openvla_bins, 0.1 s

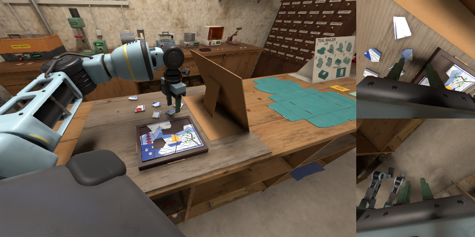R 346 223 177, 0 75 66, 99 9 -11, 25. L -21 -56 539, -1 74 67, 58 55 -60, 57. Base. Head 38 41. Camera 388, 0 -75 -66

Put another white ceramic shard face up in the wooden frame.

128 128 128 128 128 128 59 129 115 143 128 122 123 131 128 128 128 128 128
